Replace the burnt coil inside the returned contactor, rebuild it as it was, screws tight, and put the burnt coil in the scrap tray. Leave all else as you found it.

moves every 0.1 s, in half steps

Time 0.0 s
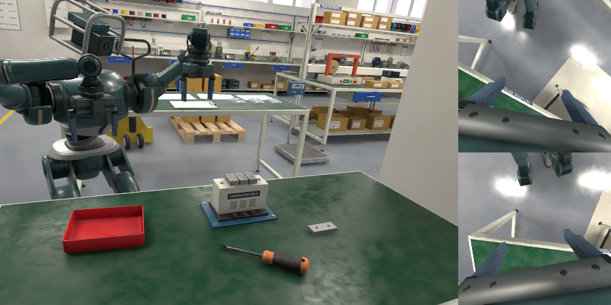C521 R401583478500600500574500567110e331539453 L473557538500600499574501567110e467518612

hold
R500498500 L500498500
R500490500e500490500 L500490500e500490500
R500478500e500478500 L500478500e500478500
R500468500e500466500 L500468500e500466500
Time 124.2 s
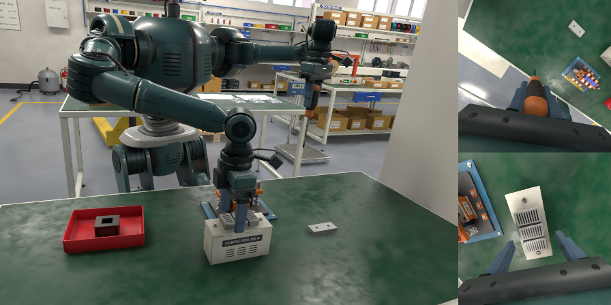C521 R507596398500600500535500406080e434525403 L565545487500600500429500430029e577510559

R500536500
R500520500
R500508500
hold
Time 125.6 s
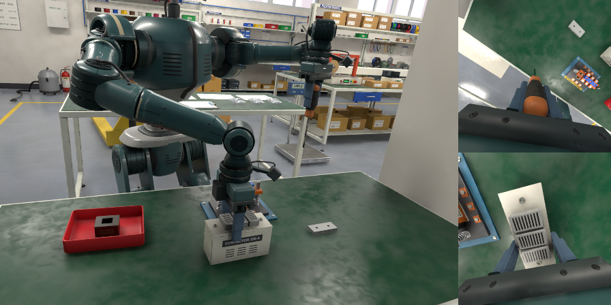C521 R507603398500600500535500406060e435528403 L565545487500600500429500430029e577510559

R501442504
R502430520
R500434540
R502438568
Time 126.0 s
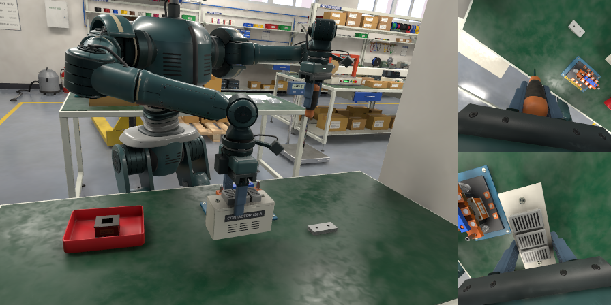C521 R507588404500600500535500406060e433522402 L565545487500600500429500430029e577510559

R504440594
R504442614
R503450623
R504472627
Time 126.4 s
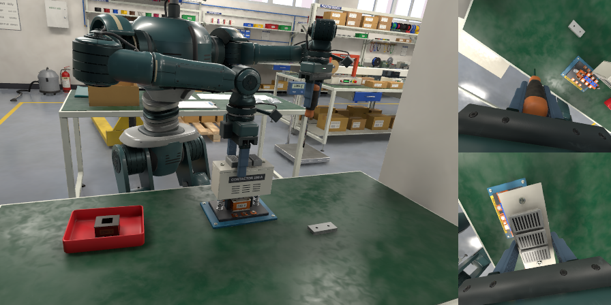C521 R509577429500600499535499406060e437516403 L565545487500600500429500430029e577510559

R504494621e551490518
R502504574e533494515
R501502523502500501500e513504506
Re500504500
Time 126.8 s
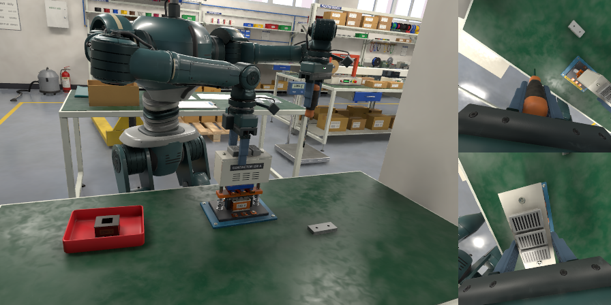C521 R509577442499600500535500406060e444515406 L565545487500600500429500430029e577510559

hold
hold
R502502501
R500506500
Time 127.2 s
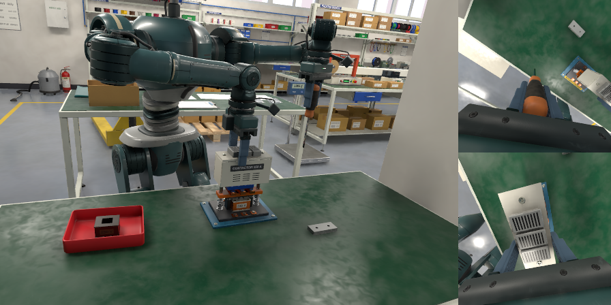C521 R509578442499600500535500406060e444516406 L565545487500600500429500430029e577510559

R500516500
R500524500
R500536500
R500546500
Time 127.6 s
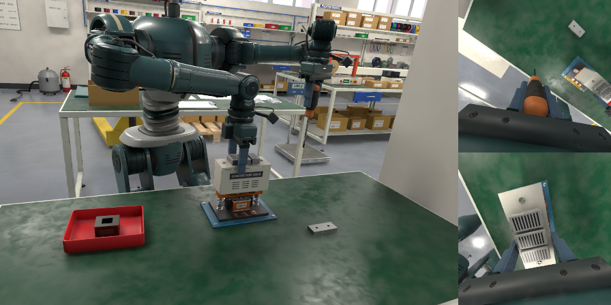C521 R509585442499600500535500406060e445518406 L565545487500600500429500430029e577510559

R500546500
R499542497
R500532500
R499524502
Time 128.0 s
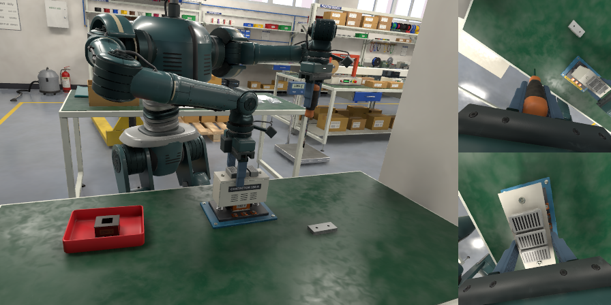C521 R509593442499600500535500406060e445523406 L565545487500600500429500430029e577510559

R500518500
R501514498
R500508500
R500504500
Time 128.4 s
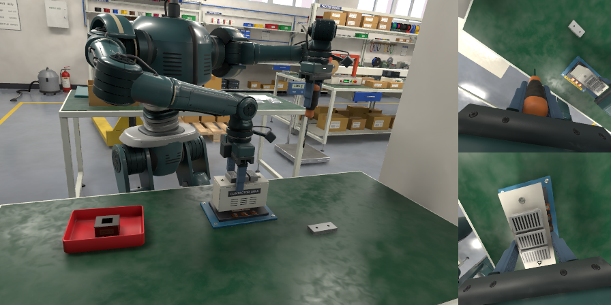C521 R509596442499600500535500406060e445525407 L565545487500600500429500430029e577510559

hold
hold
hold
R500502500
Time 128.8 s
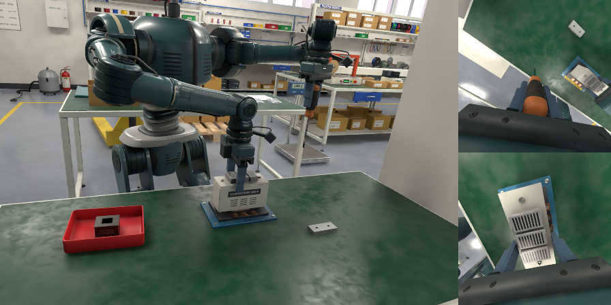C521 R509596441499600500535500406060e445525407 L565545487500600500429500430029e577510559

R500506500
R497508501
R500508500
R500504500
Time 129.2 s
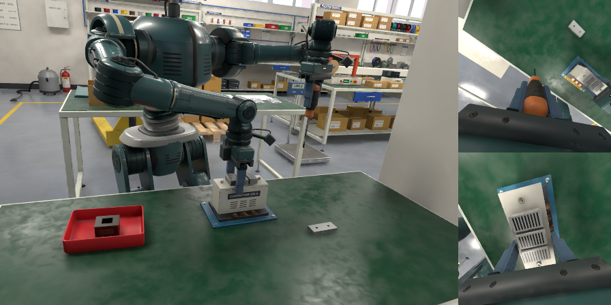C521 R509598442499600500535500406060e445526407 L565545487500600500429500430029e577510559

hold
hold
R500502500500500500516
hold
hold
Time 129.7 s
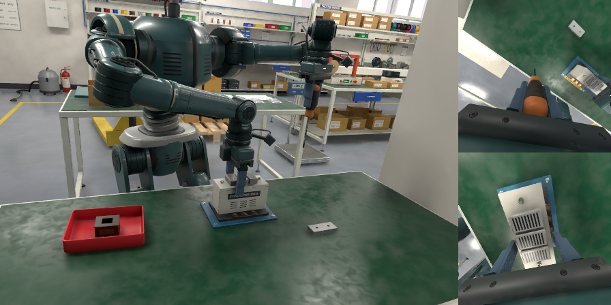C521 R509598441500600500535500406073e445526407 L565545487500600500429500430029e577510559

hold
R500496500
R500476500
R498454499
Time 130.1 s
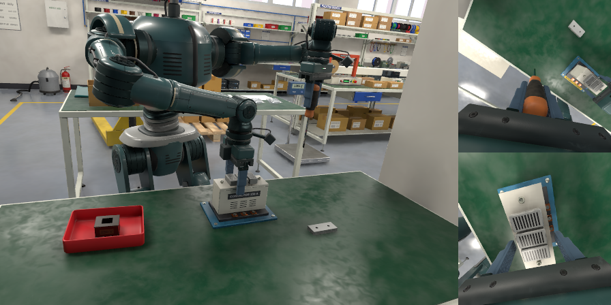C521 R509596442500600500535500406076e445525407 L565545487500600500429500430029e577510559

R488438490
R476434478500500500476
R455452457
R434474437 L499500497500498500500
